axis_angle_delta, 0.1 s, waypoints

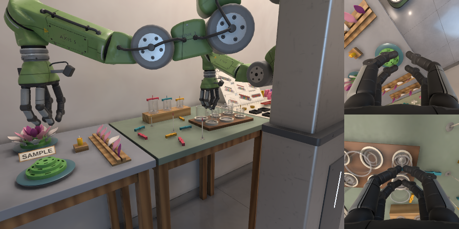R 448 -205 905, -2 0 -100, 1 100 0, 0, tips 18 -6 147, 18 10 147, -18 7 146, -18 -7 146. L 319 514 1007, 0 0 -100, -80 60 0, 16, tips 18 16 146, 18 -16 146, -18 -16 146, -18 16 146. Base. Camera -314 540 1149, 80 -54 -26, -56 -82 -4

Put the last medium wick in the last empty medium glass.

right position: 0.1 0.0 -0.1; gripper: 0.0; thumb: 0.0 0.3 -0.1; index: 0.0 -0.4 -0.1; middle: 0.0 -0.2 0.0; ring: 0.0 0.2 0.0
left position: 0.0 -0.1 0.0; gripper: 1.6; index: 0.0 -0.1 0.0; middle: 0.0 0.0 0.0; ring: 0.0 0.1 0.0
base: 0.0 0.0 0.0
